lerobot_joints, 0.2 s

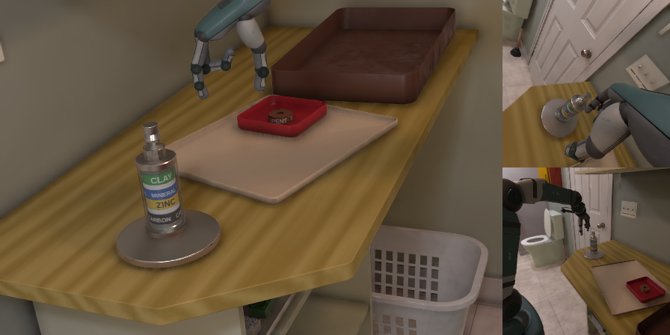R joints -17 13 91 39 0, 608 185 229, 0 0 -100, 96 30 0, 42, tips 15 8 124, 15 86 125, 6 43 75. Torso joints 530. Base. Camera 374 1158 565, 20 -89 -42, -98 -17 -10
{"j1.pos": -17.1, "j2.pos": 12.9, "j3.pos": 90.9, "j4.pos": 39.4, "j5.pos": -0.1, "grip.pos": 43, "thumb_x.pos": 15.1, "thumb_y.pos": 7.8, "thumb_z.pos": 124.4, "index_x.pos": 15.3, "index_y.pos": 85.5, "index_z.pos": 125.4, "middle_x.pos": 6.4, "middle_y.pos": 43.2, "middle_z.pos": 74.5, "t1.pos": 529.8, "forward.pos": 0.0, "left.pos": 0.0, "turn_left.pos": 0.0}

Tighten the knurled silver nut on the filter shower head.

{"done": true}
